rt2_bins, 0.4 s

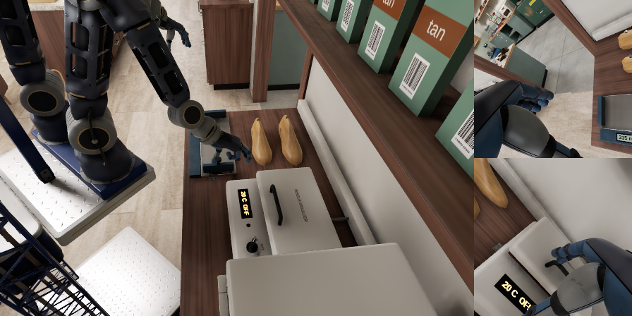R 432 -438 1141, 3 -2 -100, 70 -71 4, 81, tips 13 -10 103, 20 89 105, 5 90 106, -8 34 56. L 603 -59 1311, 0 0 -100, -100 0 0, 81, tips 13 10 103, 18 -89 104, 3 -89 105, -11 -90 102. Camera -30 -821 1747, 56 43 -71, 62 -78 1

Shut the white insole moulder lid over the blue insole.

1 128 128 128 128 128 128 0 128 128 128 128 128 128 128 128 128 128 128 128 128 128 128 128 128 128 0 128 128 128 128 128 128 128 128 128 128 128 128
